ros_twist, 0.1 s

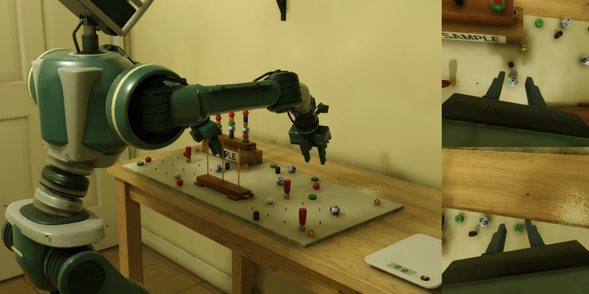R 691 -109 81, 47 16 -87, 35 -94 1, 39. L 521 140 77, 49 -9 -87, -19 -98 0, 42. Base. Camera -619 -1265 590, 61 75 -26, 77 -63 -1

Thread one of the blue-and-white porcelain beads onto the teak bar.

right_twist: {linear: {x: 0.000, y: -0.001, z: 0.000}, angular: {x: 0.00, y: 0.01, z: 0.09}}
right_gripper: {position: 0.039}
left_twist: {linear: {x: -0.008, y: 0.002, z: -0.110}, angular: {x: 0.00, y: 0.00, z: 0.00}}
left_gripper: {position: 0.042}
cmd_vel: {linear: {x: 0.000, y: 0.000}, angular: {z: 0.00}}
